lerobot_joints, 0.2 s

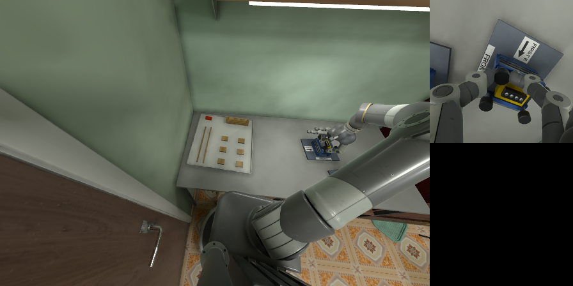R joints 50 49 22 83 -37 62 -73, 579 -366 106, 0 0 -100, 82 57 0, 19, tips 0 -21 176, 30 125 157, 0 20 176, -30 125 157. Torso joints 830. Base. Camera 7 172 835, 52 13 -85, 24 -97 0
{"j1.pos": 49.5, "j2.pos": 48.7, "j3.pos": 21.8, "j4.pos": 83.0, "j5.pos": -37.1, "j6.pos": 61.6, "j7.pos": -73.4, "grip.pos": 12, "thumb_x.pos": 0.0, "thumb_y.pos": -21.4, "thumb_z.pos": 176.3, "index_x.pos": 30.3, "index_y.pos": 124.9, "index_z.pos": 156.9, "middle_x.pos": 0.0, "middle_y.pos": 20.4, "middle_z.pos": 176.3, "ring_x.pos": -30.3, "ring_y.pos": 125.0, "ring_z.pos": 156.7, "t1.pos": 829.9, "forward.pos": 0.0, "left.pos": 0.0, "turn_left.pos": 0.0}

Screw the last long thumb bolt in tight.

{"j1.pos": 47.0, "j2.pos": 47.9, "j3.pos": 18.0, "j4.pos": 83.0, "j5.pos": -33.3, "j6.pos": 60.8, "j7.pos": -51.2, "grip.pos": 3, "thumb_x.pos": 0.0, "thumb_y.pos": -5.6, "thumb_z.pos": 170.3, "index_x.pos": 30.3, "index_y.pos": 126.5, "index_z.pos": 155.6, "middle_x.pos": 0.0, "middle_y.pos": 0.6, "middle_z.pos": 168.1, "ring_x.pos": -30.3, "ring_y.pos": 126.9, "ring_z.pos": 155.3, "t1.pos": 830.8, "forward.pos": 0.0, "left.pos": 0.0, "turn_left.pos": 0.0}
